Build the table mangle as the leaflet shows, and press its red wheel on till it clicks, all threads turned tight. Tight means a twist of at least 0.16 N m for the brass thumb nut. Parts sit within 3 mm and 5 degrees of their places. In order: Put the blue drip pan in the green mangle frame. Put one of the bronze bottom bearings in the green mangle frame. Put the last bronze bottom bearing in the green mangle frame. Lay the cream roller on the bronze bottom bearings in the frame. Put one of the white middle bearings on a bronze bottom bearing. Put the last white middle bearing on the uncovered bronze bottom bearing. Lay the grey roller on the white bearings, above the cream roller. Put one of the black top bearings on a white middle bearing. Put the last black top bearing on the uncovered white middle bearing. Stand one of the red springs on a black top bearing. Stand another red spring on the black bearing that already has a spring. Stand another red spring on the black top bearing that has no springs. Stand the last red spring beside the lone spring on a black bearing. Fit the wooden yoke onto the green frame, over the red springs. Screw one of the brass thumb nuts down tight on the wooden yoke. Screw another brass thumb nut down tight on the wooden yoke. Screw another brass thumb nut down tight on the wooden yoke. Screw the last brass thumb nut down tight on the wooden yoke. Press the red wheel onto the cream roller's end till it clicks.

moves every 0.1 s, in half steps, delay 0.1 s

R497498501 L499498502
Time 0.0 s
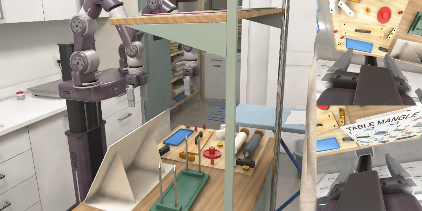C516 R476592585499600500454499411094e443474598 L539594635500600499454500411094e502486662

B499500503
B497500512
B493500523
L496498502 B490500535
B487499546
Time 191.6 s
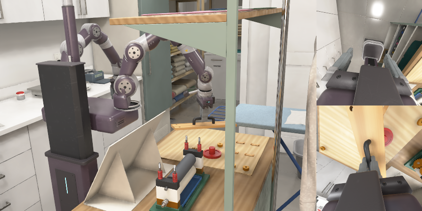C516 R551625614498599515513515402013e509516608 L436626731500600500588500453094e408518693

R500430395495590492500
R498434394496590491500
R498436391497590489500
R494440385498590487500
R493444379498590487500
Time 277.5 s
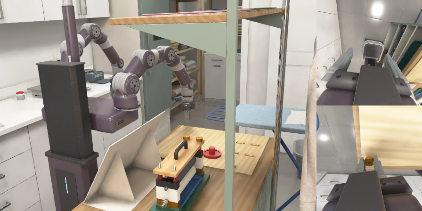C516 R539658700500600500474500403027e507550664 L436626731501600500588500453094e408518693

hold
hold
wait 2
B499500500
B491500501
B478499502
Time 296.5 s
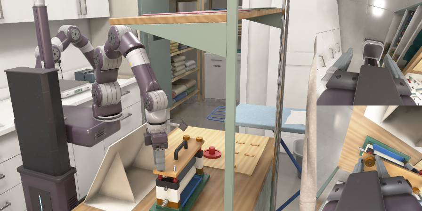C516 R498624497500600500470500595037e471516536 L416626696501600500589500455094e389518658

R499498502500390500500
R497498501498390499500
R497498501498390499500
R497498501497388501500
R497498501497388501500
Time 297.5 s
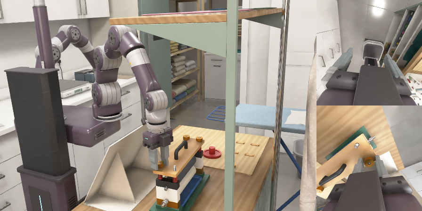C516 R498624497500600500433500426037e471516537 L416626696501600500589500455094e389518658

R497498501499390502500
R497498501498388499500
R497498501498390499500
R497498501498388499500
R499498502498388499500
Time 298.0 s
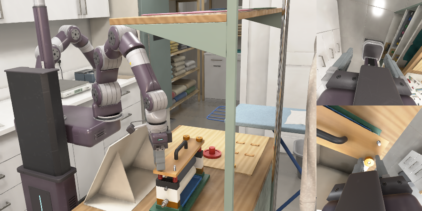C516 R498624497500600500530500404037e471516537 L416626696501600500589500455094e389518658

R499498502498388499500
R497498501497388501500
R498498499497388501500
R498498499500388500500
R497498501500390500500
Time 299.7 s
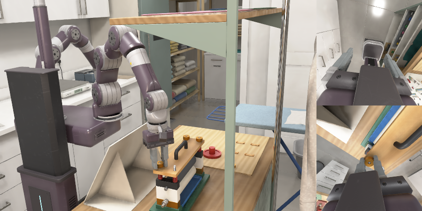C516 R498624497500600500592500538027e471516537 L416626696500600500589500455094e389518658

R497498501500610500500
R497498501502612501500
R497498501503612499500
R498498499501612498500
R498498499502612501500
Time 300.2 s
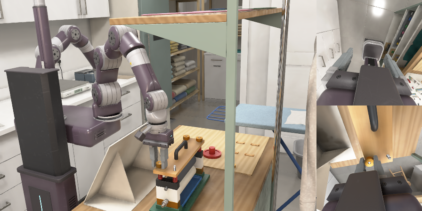C516 R498624497500600500584500445027e471516537 L416626696501600500589500455094e389518658

R498498499502612501500
R498498499501612498500
R498498499501610498500
R498498499503612499500
R498498499503612499500
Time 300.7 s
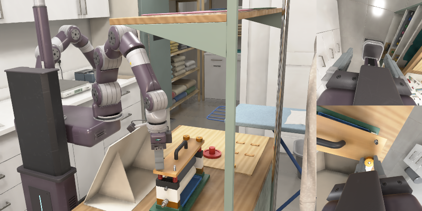C516 R498624498500600500495500400027e471516537 L416626696501600500589500455094e389518658

R498498499503612499500
R498498499503612499500
R498498499503612499500
R498498499501612498500
R497498498501612498500
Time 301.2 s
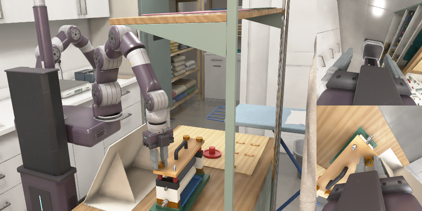C516 R498624498499600500411500455027e471516537 L416626696500600500589500455094e389518658

R497498498501612498500
R497498498501610498500
R497498498501614498500
R497498498501614498500
R497496498501610498500
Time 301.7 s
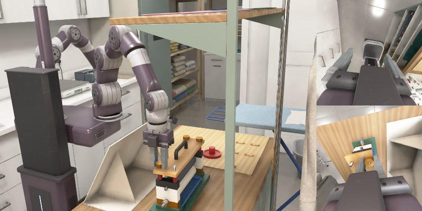C516 R498625498500600500417500555027e471516536 L416626696500600500589500455094e389518658

R497496498500612500500
R497496498500612500500
R497496498501612498500
R497496498503612499500
R497496498502610501500
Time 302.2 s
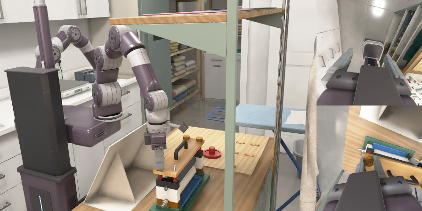C516 R498625497500600500506500600027e471516536 L416626696500600500589500455094e389518658

R497496498502604501500
R496496500500566500500
R496496500500524500510
hold
hold
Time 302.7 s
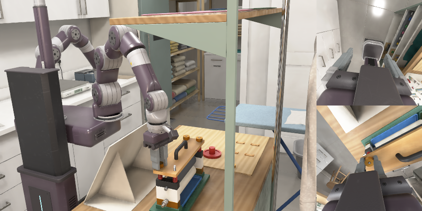C516 R498625497500600500570500572027e471516536 L416626696500600500589500455094e389518658

hold
hold
hold
R498498499500490500500
R500500500500452500500
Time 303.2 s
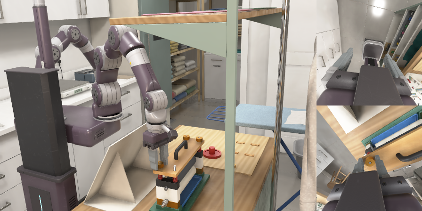C516 R498624497500600500569500572037e471516536 L416626696501600500589500455094e389518658

R499498502500412500500
R499498502498392499500
R497498501498390499500
R497498501500388500500
R497498501500388500500
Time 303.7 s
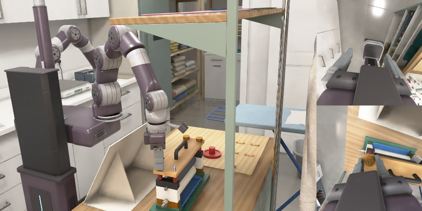C516 R498624497500600500491500600037e471516536 L416626696501600500589500455094e389518658

R497498501498386499500
R497498501498386499500
R499498502500390500500
R499498502500390500500
R497498501498388499500
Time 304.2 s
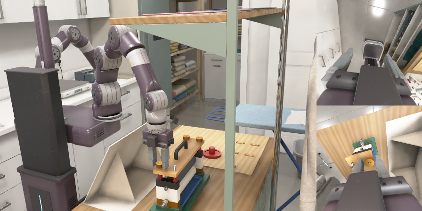C516 R498624497500600500409500542037e471516536 L416626696501600500589500455094e389518658

R497498501498388499500
R497498501498388499500
R498498499497388501500
R498498499499388502500
R499498502500388500500
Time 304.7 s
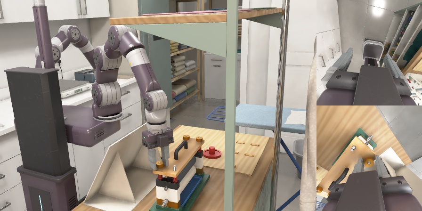C516 R498624497500600500419500442037e471516536 L416626696501600500589500455094e389518658

R499498502498388499500
R497498501498390499500
R497498501497388501500
R497498501497388501500
R499498502500388500500
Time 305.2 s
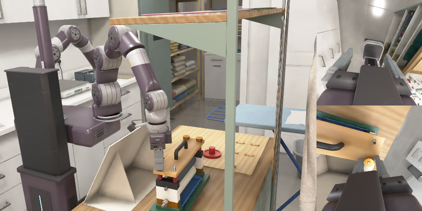C516 R498624497500600500509500400037e471516536 L416626696501600500589500455094e389518658

R497498501500388500500
R497498501498388499500
R497498501498388499500
R497498501498390499500
R497500501498388499500
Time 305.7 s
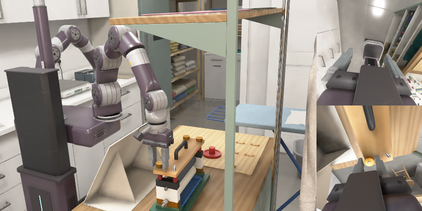C516 R498624497500600500591500458037e471516536 L416626696501600500589500455094e389518658

R499498502497388501500
R499498502497396501500
R497498501500436500500
R497498501500478500500
hold
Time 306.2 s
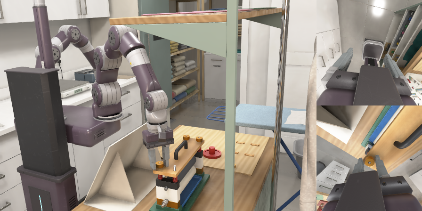C516 R498624497500600500593500537037e471516536 L416626696501600500589500455094e389518658

R497498501500500500463
hold
hold
hold
hold
hold
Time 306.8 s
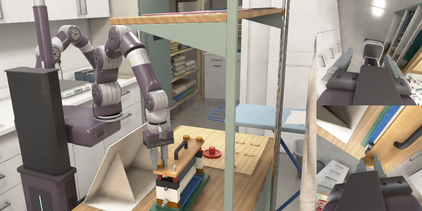C516 R498624497500600500593500538025e471516537 L416626696500600500589500455094e389518658

R497498501500546500500
R497498501501592498500
R497498501501608498500
R497498501503610499500
R497498501503610499500
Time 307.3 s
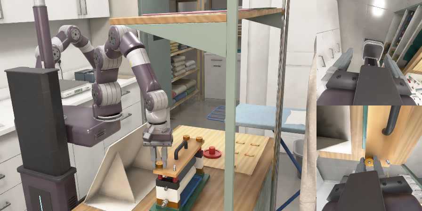C516 R498624497500600500597500475025e471516537 L416626696501600500589500455094e389518658

R497498501501610498500
R498498499503610499500
R498498499503610499500
R498498499501610498500
R498498499503608499500
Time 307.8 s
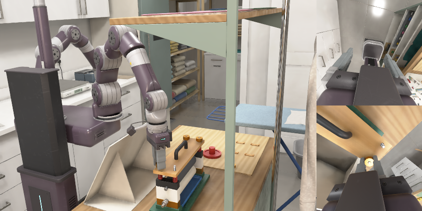C516 R498624497500600500528500404025e471516536 L416626696501600500589500455094e389518658

R498498499503610499500
R498498499503610499500
R498498499503610499500
R498498499503610499500
R498498499501610498500
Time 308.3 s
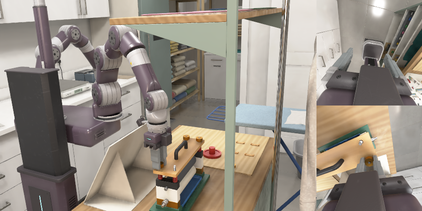C516 R498624498499600500433500426025e471516537 L416626696500600500589500455094e389518658

R499498497501610498500
R499498497501610498500
R498498496501610498500
R498498496501610498500
R497496498501610498500
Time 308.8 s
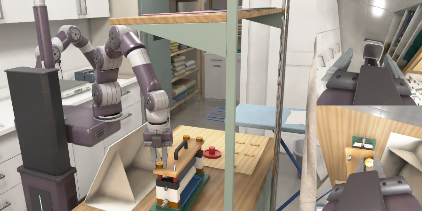C516 R498625498499600500402499520025e471516536 L416626696500600500589500455094e389518658

R497496498501610498500
R497496498501610498500
R497496498501610498500
R497496498501614498500
R498498499501614498500
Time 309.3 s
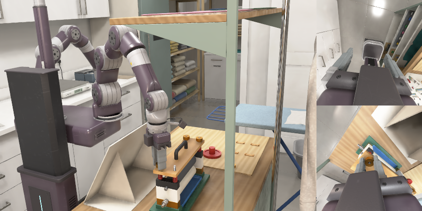C516 R498624497500600501465499594027e471516536 L416626696501600500589500455094e389518658

R500498500500612500500
R501498498500612500500
R499498497500606500500
R497498498500568500500
hold
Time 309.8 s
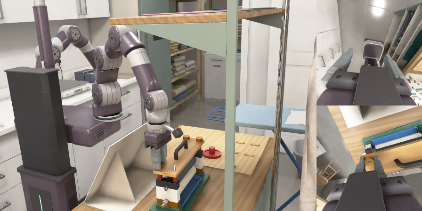C516 R498624498500600500557500582027e471516536 L416626696500600500589500455094e389518658

hold
hold
R498498499500500500511
hold
hold
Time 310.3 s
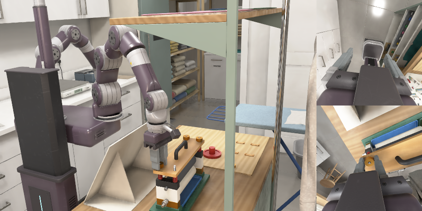C516 R498624497500600500561500579037e471516536 L416626696501600500589500455094e389518658

hold
R497488501
R497468501
R508448507498488496500
R526434515492466493500
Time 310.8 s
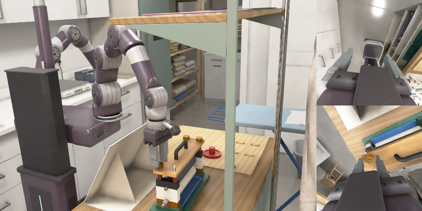C516 R498620497500600500561500580037e470515538 L416626696500600500589500455094e389518658

R550432530490442494500
R574440547490424497500
R594458561492412498500
R603480569496406500500
R604500576501404503500
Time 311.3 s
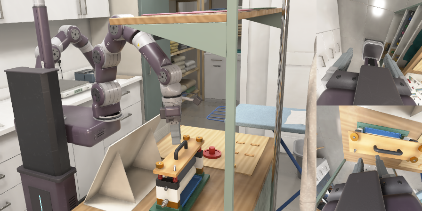C516 R517606508506600494501506600037e470508549 L416626696501600500589500455094e389518658

R604516579502404504500
R602530580501402505503
R594540580501402505500
R592548581502402504500
R587554580502404501500
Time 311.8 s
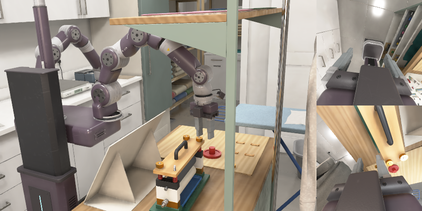C516 R544612529503600499422503562040e488515553 L416626696501600500589500455094e389518658

R583562580500404500500
R578566580500402500500
R574570579499402497500
R569574579499402497500
R562580579498404496500
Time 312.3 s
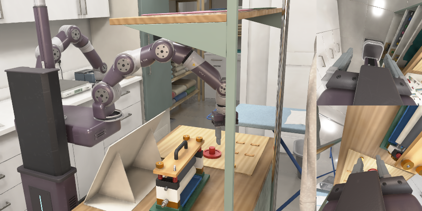C516 R566630550500600500403501477040e507532561 L416626696501600500589500455094e389518658

R556584578498406496500
R544582571499412497500
R529574557501426498500
R516564540501446498500 L497498498
R505552519500468500500
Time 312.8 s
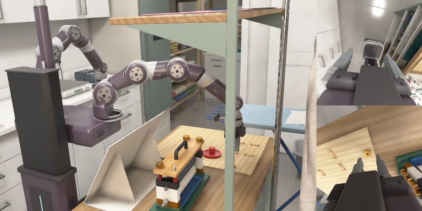C516 R578650568500600500446500416040e519553570 L416626696501600500589500455094e389518658

R499538506500484500500
R499528502
R497520501
R497512501
R498506499
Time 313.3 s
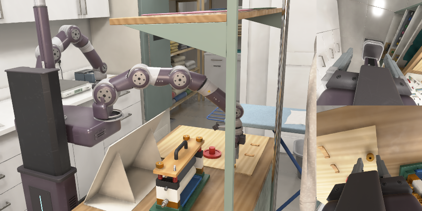C516 R579659570500600500456500410040e521562572 L416626696501600500589500455094e389518658

hold
hold
R496498500
hold
hold
hold
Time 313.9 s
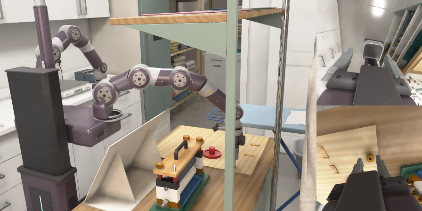C516 R578660570500600500456500410040e522563572 L416626696500600500589500455094e389518658

R494512499
R488526500
R488528500
R494520499
R497512498
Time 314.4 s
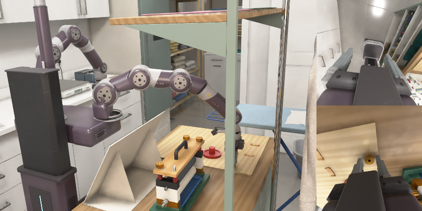C516 R577665570500600500456500410040e522565572 L416626696500600500589500455094e389518658

hold
hold
R497498501500500500460
hold
hold
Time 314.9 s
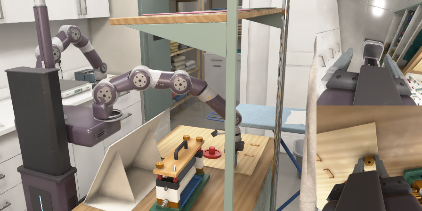C516 R577667570500600500456500410026e522567572 L416626696500600500589500455094e389518658

hold
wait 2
R497476498
R496454495501498498500
R486434480500482500500
R470424461501462503500
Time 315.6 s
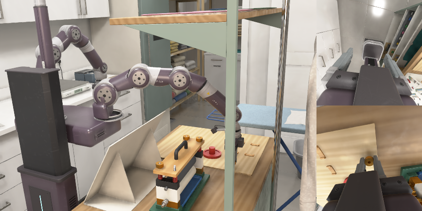C516 R577661569500600500458501409026e521562572 L416626696500600500589500455094e389518658

R455414438502446504500
R443414424502434504500
R438414416503426502500
R433416413503422499500
R430418411501418498500
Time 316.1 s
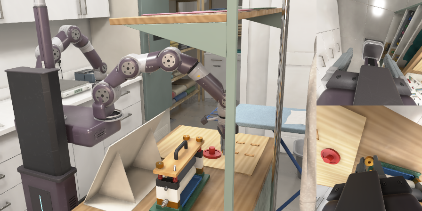C516 R564639551499600503514503401026e512541562 L416626696500600500589500455094e389518658

R429424413502416497500
R427424412500412496500
R425428411497410493500
R421430410494408494500
R418432411494408494500
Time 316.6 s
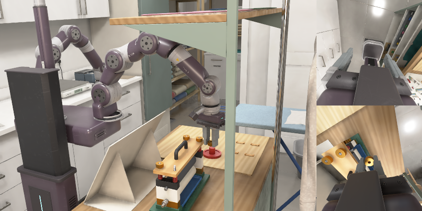C516 R545619528501600503581501441026e495523552 L416626696500600500589500455094e389518658

R415436409493408496500
R412442410490414497500
R409454410489422498500
R407466414490428501500
R417486425495444504500
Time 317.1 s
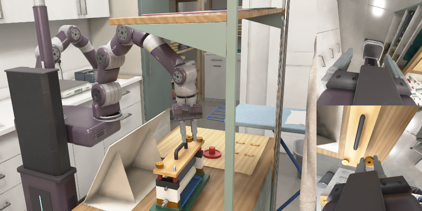C516 R522605505504600499599496516026e478512546 L416626696500600500589500455094e389518658

R431506440499462506500
R452526460501476505500
R471538478502486504500
R487538490501492503500
R497526498
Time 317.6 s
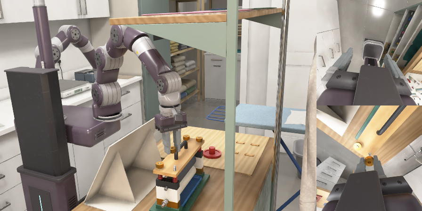C516 R509610493500600501590499543026e473514539 L416626696501600500589500455094e389518658

R497512501
hold
R497500501
hold
hold
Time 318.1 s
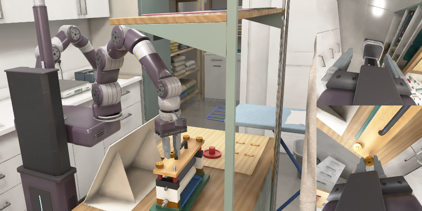C516 R509613493500600500590500543026e474515537 L416626696501600500589500455094e389518658

hold
hold
R497496501
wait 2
R501506498
R503516495
R503522495499500502500
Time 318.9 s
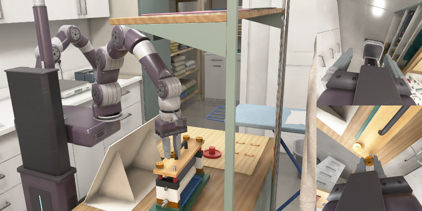C516 R509614493500600501590500543026e474516537 L416626696501600500589500455094e389518658

R503522495
R503520495
R502516497
R500514500
R499510502
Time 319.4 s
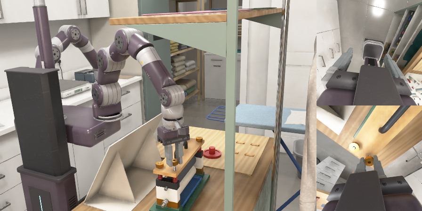C516 R511620491499600500590501543026e477520534 L416626696501600500589500455094e389518658

hold
R497500501
hold
hold
R497508501
R497514501500508500500
